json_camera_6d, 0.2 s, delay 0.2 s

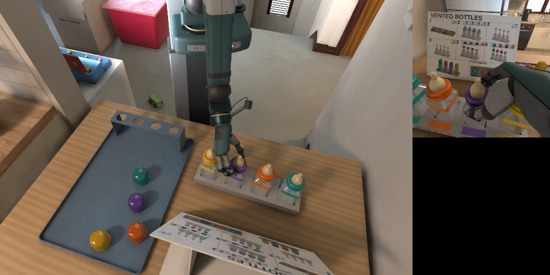R 99 83 796, 52 72 46, -49 69 -53, 57, tips 13 12 124, 22 83 126, 4 83 125. Base. Camera 812, 2 -60 -80
{"arm": {"position": [0.099, 0.083, 0.796], "rotation": [0.699, -0.050, -0.714, -0.490, 0.694, -0.528], "gripper": 0.057, "thumb": [0.013, 0.012, 0.124], "index": [0.022, 0.083, 0.126], "middle": [0.004, 0.083, 0.125]}, "base": [0.000, 0.000, 0.000]}

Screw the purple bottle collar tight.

{"arm": {"position": [0.101, 0.084, 0.795], "rotation": [0.873, -0.018, -0.488, -0.309, 0.753, -0.581], "gripper": 0.058, "thumb": [0.014, 0.010, 0.124], "index": [0.021, 0.083, 0.126], "middle": [0.004, 0.083, 0.125]}, "base": [0.000, 0.000, 0.000]}
